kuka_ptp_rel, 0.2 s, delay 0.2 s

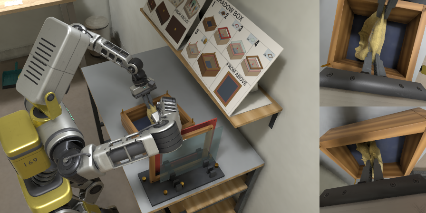R joints 114 26 -129 97 -61 38 -37, 484 -48 921, 14 39 -91, -99 2 -14, 7. L joints 107 33 -118 96 -68 47 -40, 488 66 922, 12 -39 -91, -99 2 -13, 8. Torso joints 387. Base. Camera -13 -798 1945, 38 58 -72, 84 -54 0

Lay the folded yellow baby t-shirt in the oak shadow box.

R: PTP_REL {A1 -0.39, A2 0.23, A3 -0.43, A4 1.20, A5 -0.38, A6 -0.76, A7 0.77}
R: GRIP(5.5)
L: PTP_REL {A1 -0.48, A2 0.30, A3 -0.24, A4 0.89, A5 -0.09, A6 -0.06, A7 0.09}
L: GRIP(4.5)
